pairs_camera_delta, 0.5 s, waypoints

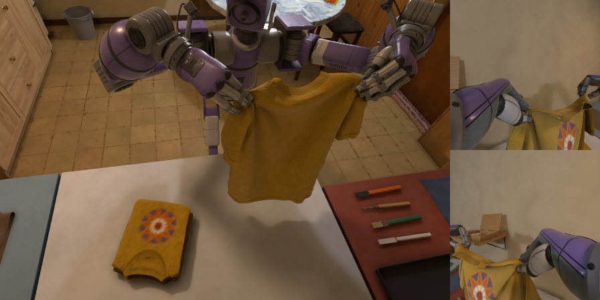R 39 -100 531, 69 46 56, 35 46 -82, 0, tips 18 39 125, 23 52 126, 8 49 126, -12 47 122. L 289 -131 571, -70 63 34, -3 -50 87, 0, tips 16 -40 125, 22 -52 126, 6 -48 126, -12 -47 122. Base. Camera 1695, 5 -62 -79

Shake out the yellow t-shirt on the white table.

R: position x=-4 y=+0 z=-1 rotation rx=-0.5 ry=+0.1 rz=-0.1 thumb thumb_x=+2 thumb_y=+35 thumb_z=-17 index index_x=-5 index_y=-21 index_z=-10 middle middle_x=-3 middle_y=-10 middle_z=-7 ring ring_x=+0 ring_y=+0 ring_z=+0 | L: position x=+4 y=-1 z=+1 rotation rx=-0.6 ry=-0.3 rz=+0.1 thumb thumb_x=+3 thumb_y=-35 thumb_z=-18 index index_x=-3 index_y=+21 index_z=-10 middle middle_x=+0 middle_y=+11 middle_z=-6 ring ring_x=+0 ring_y=+0 ring_z=+0 | base forward=+0 left=+0 turn_left=+0.0
